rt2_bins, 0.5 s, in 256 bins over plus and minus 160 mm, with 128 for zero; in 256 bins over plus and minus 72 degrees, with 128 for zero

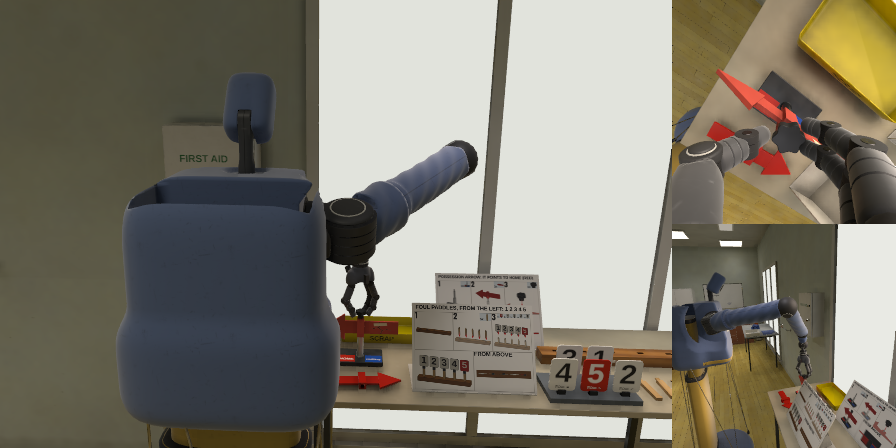R 727 -269 203, 0 0 -100, 56 -83 0, 36, tips 0 -29 176, 15 30 178, -15 31 179. Base. Camera -1218 -273 1040, 97 5 -25, 5 -100 1

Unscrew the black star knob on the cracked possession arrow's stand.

0 130 128 128 128 128 36 174 128 125 128 128 130 128 128 130 128 128 128 128
